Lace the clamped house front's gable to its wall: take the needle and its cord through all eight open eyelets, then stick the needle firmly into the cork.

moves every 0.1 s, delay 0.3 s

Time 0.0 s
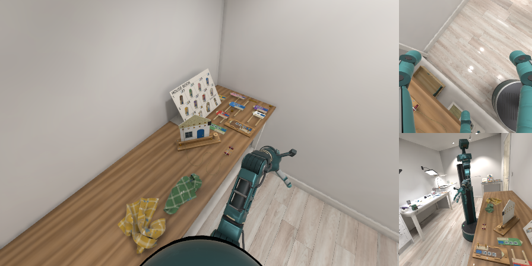C546 R583657350548587513460535415148t500416653i573542653m427542653e521643276

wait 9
R500500500499499499500
R497499499495497496500t500506500i495497500m505497500
R494498497490493492500t500512500i490494500m510494500
R491496495485489487500t500511500i490494500m510494500
R489496494481486483500t500509500i491495500m509495500
R487494494478484480500t500506500i491495500m509495500
R485491495477482478500t500505500i491495500m509495500
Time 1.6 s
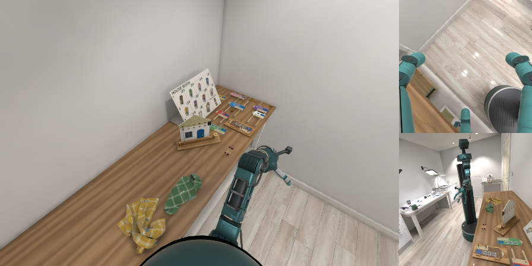C546 R581656348557582507472527408131t500426653i564537653m436537653e519644275

R484489497476482478500t500505500i491495500m509495500
R484488499476482478500t500507500i491495500m509495500
R484486501476481478500t500508500i490495500m510495500
R482485502476481477500t500508500i490494500m510494500
R480484504477481477500t500508500i490494500m510494500
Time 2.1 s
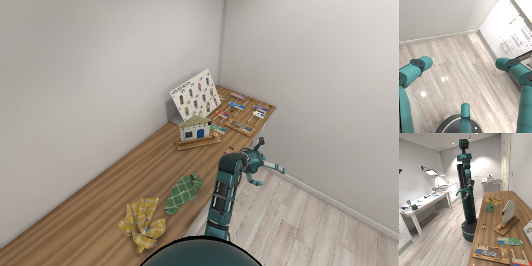C546 R574650346585553501508488401105t500435653i551530653m449530653e512646271

R478484505478481477500t500508500i490494495m510494495
R476485507478481477500t500508500i490494490m510494490
R474485508477481477500t500508500i490494486m510494486
R472485509477481476500t500511495i490494488m510494488
R469487509478481476500t500512491i491495493m509495493
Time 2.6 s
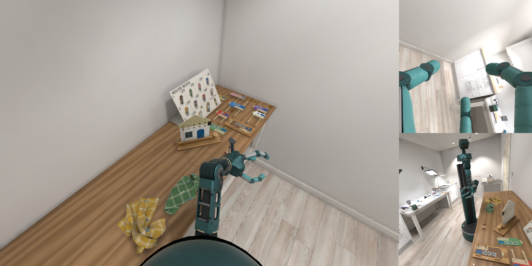C546 R563641349597516519525441423072t500448653i535520648m465520648e507648264

R467489509479481476500t500512487i491495497m509495497
R465490509479481476500t500512488i491495499m509495499
R464493508478481476500t500510492i495497499m505497499
R463495507479481475500t500508497i495497500m505497500
R462498505479481475500t500506499i496498500m504498500
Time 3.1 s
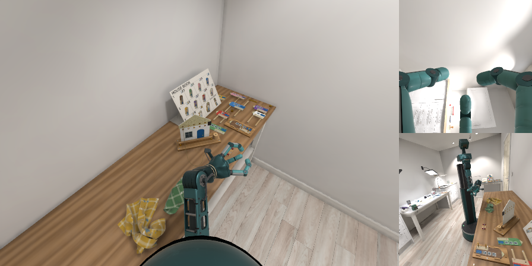C546 R548634354587491548514410458042t500464642i523513637m477513637e505649259

R461501503479482475500t500505500
R460503501479482475500t500504500
R460506499479481475500t500506500
R461508497480481474500t500505500
R463511494480482474500t500501499i498499499m502499499
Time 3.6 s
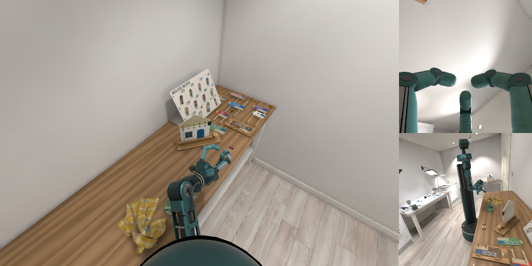C546 R524632358553483583473404498023t500477637i516509637m484509637e504650250

R465513491480482474500t500503498i494497497m506497497
R466514488480482474500t500501499i499499499m501499499
R469516485480482473500t500504499i497498498m503498498
R472518483480482473500t500501501i503502502m497502502
R476519480481483473500
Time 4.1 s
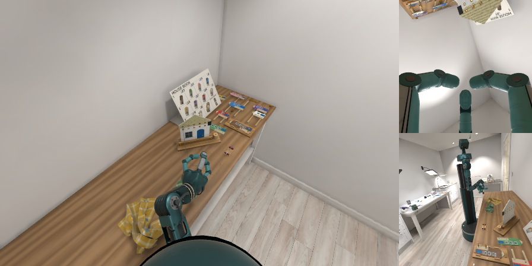C546 R503639354517501599429431513014t500482635i512507635m488507635e507650244

R479519478481483472500
R483519475481483472500
R487519473481484472500
R491518472481484471500
R495517471481485471500
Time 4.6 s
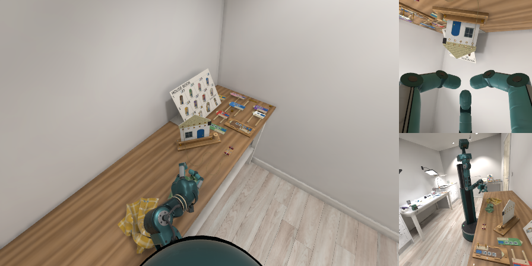C546 R490650342495535594402480502018t500483636i515509637m485509637e511649238

R500514473483486474500
R502512476486488477500
R502509481489491482500
R502507486492493487500
R501503493495496492500
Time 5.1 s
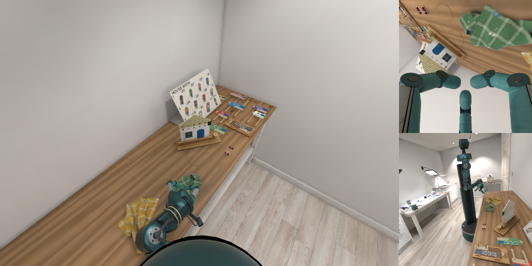C546 R488658328496563578405523477018t500483636i515509637m485509637e516648235

R500501498
hold
hold
hold
B500500494
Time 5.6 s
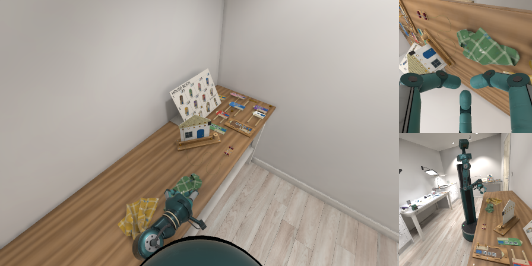C546 R488661323502571571413536466018t500483636i515509637m485509637e519648235

B500500483
B500500470
B500500458
R501500500 B500500448
B500500439
B500500432
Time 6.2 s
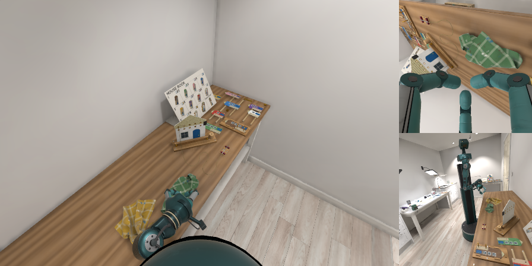C546 R488661323502571571413536467018t500483636i515509637m485509637e519648235

B500500427
B500500424
B500500422
R501500500 B500500422
B500500426
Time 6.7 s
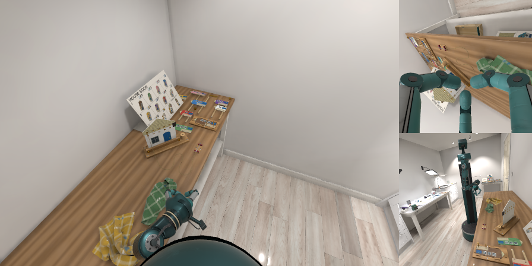C546 R488661323502571571413536467018t500483636i515509637m485509637e519648234

B500500430
B500500436
B500500445
R499500500 B500500455
B500500466
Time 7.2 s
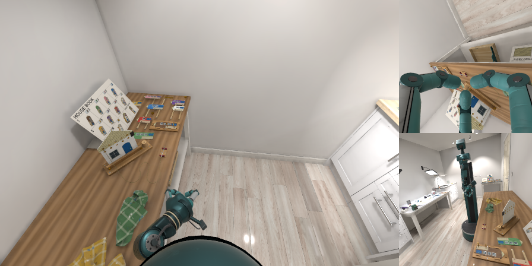C546 R489661323502571571413536467018t500483636i515509637m485509637e519648234

B500500478
R499500500 B500500489
B502500497
B507500501
B513500502
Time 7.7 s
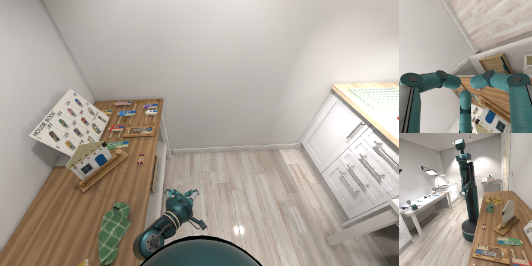C546 R488661323502571571413536466018t500483636i515509637m485509637e518648235

B519500501
B525500501
B531500500
R500500501 B536500500
B541500501
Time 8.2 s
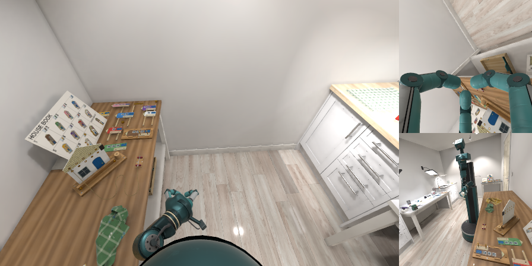C545 R488661323502571571413536467018t500483636i515509637m485509637e519648237

B546500501
B551500501
B555500501
B559500501
B562500500
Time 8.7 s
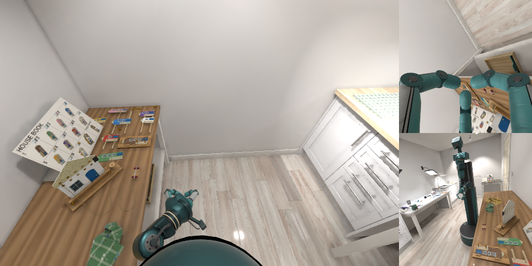C545 R488661323502571571413536467018t500483636i515509637m485509637e519648238

B565500500
B568500501
B570500501
B572500501
B573500501
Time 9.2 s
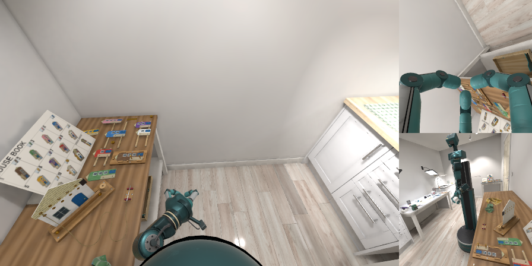C546 R488661323502571571413536467018t500483636i515509637m485509637e519648239

B574500501
B574500501
B574500501
B573500501
B573500501
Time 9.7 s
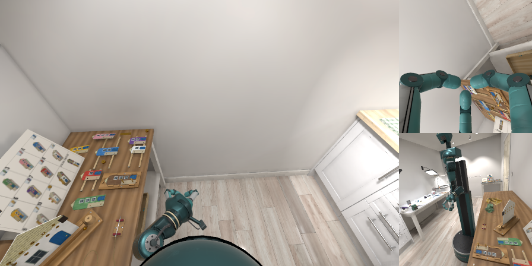C546 R488661323502571571413536467018t500483636i515509637m485509637e519648239

B571500501
B568500501
B565500501
B563500501
B560500501
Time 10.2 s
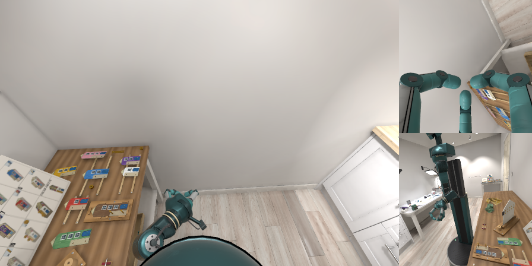C546 R488661323502571571413536466018t500483636i515509637m485509637e519648238

B555500501
B551500501
B547500501
B543500500
B537500500
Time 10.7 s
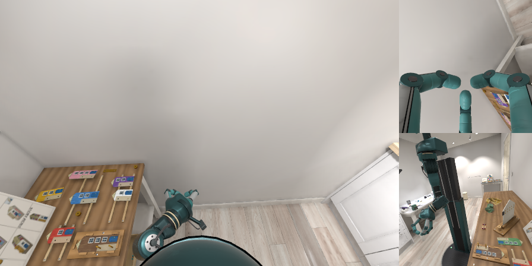C546 R488661323502571570413536466018t500483636i515509637m485509637e519648237

B532500500
B526500500
B520500500
B514500500
B508500500
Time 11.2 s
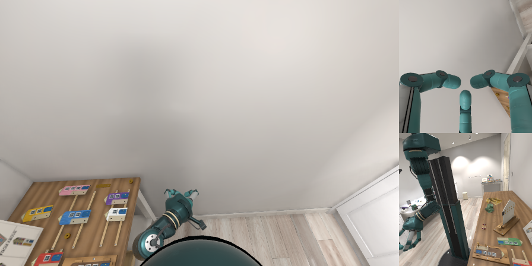C546 R488661323502571570413536466018t500483636i515509637m485509637e518648235

B503500501
B500500504
B500500510
B500500517
B500500524
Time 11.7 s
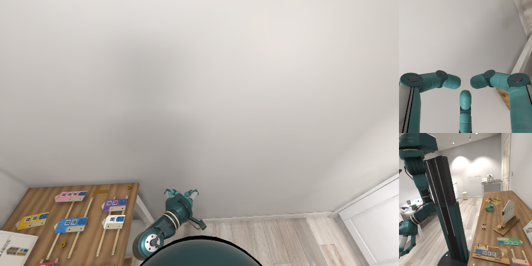C546 R488661323502571571413536467018t500483636i515509637m485509637e518648234

R499500501 B500500531
R499500500 B500500537
B500500542
B500500548
B500500554
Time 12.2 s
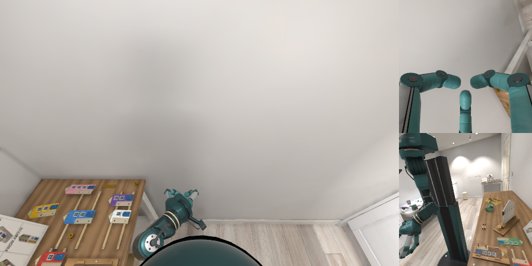C546 R488661323502571571413536467018t500483636i515509637m485509637e518648235

B500500559
R499500500 B500500562
B500500567
B500500571
B500500575
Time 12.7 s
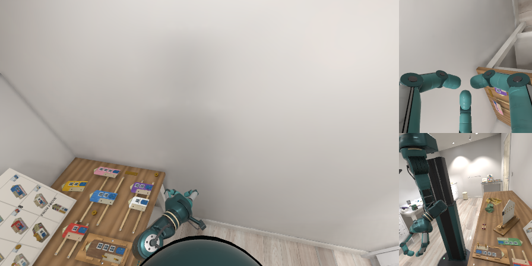C546 R488661323502571571413536467018t500483636i515509637m485509637e518648235

B500500577
B500500580
B500500583
B500500585
B500500585
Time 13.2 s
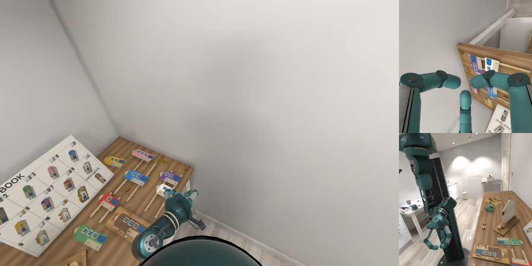C546 R488661323502571571413536467018t500483636i515509637m485509637e518648235

B500500586
B500500585
B500500585
B500500585
B500500583
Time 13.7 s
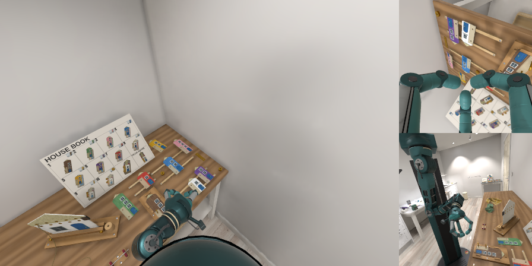C546 R488661323502571571413536467018t500483636i515509637m485509637e518648235

B500500581
B500500578
B500500574
B500500571
B500500568
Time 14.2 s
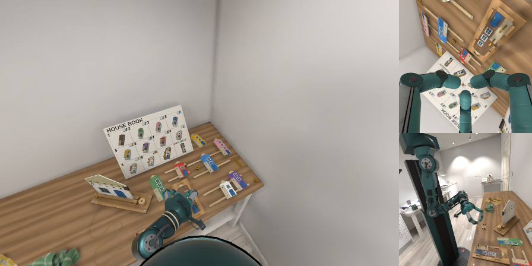C546 R488661323502571571413536467018t500483636i515509637m485509637e518648235

B500500564
B500500558
B500500553
B500500548
R501500500 B500500542
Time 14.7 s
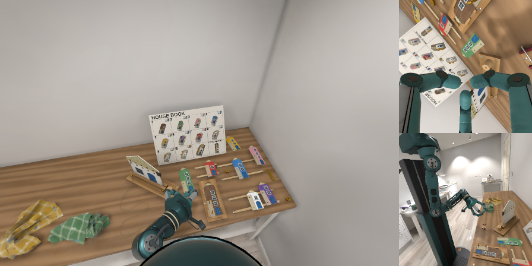C546 R488661323502571571413536467018t500483636i515509637m485509637e518648235

B500500536
B500500530
B500500524
B500500517
R501500500 B500500511
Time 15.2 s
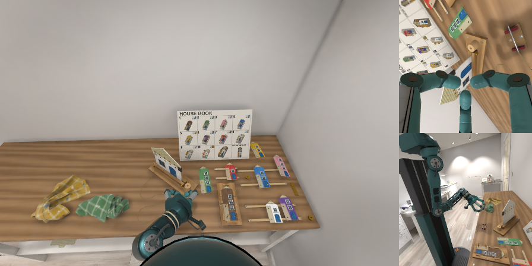C546 R488661323502571571413536467018t500483636i515509637m485509637e518648235

hold
hold
hold
R500502500 B500500500
R500508500e500508500
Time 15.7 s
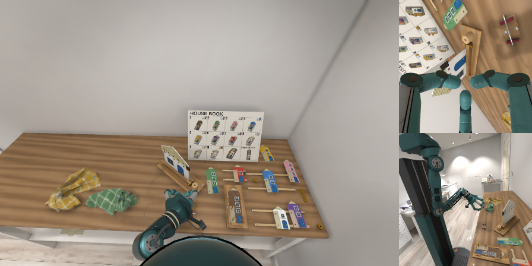C546 R488661323502571571413536467018t500483636i515509637m485509637e519648235

R500515500e500517500
R500522500e500522500
R500526500e501521499
R500526500e501520499
R500521500e500520500
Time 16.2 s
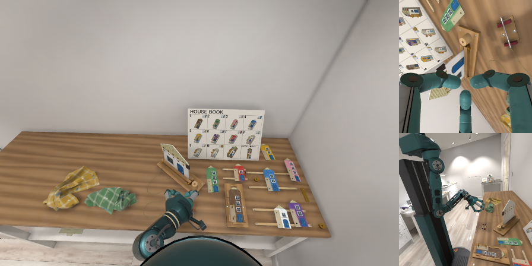C546 R488661323502571571413536467018t500483636i515509637m485509637e519648235

R500519500e500521500
R500520500e500521500
R500521500e500521500
R500518500e499521501
R500511500e498518502
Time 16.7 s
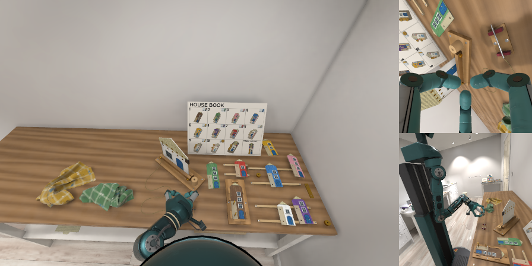C546 R488662323502571571413536467018t500483636i515509637m485509637e519648234

hold
hold
hold
hold
hold
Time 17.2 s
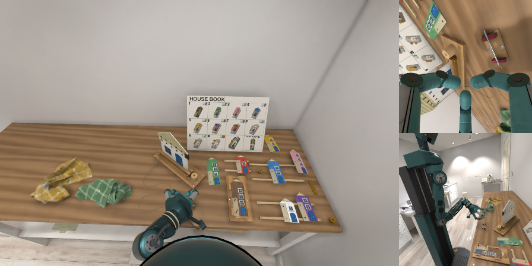C546 R488661323502571571413536467018t500483636i515509637m485509637e519648235

R500505501494500500500
R500509501487500501500
R501512502482501501500
R501514502480501501500
R501516503479501501500
R501516502478501501500
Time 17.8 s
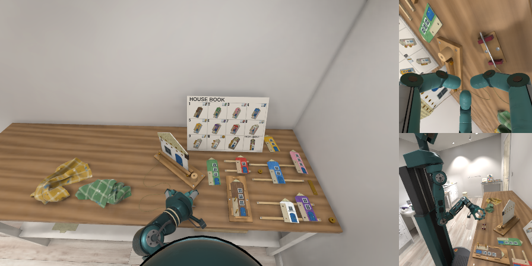C546 R488663323501577564413532463018t500483636i515509637m485509637e515649236

R500516502478501500500
R500516502479500500500
R500515502482500501500
R500512501486500501500
R500506500492500500500
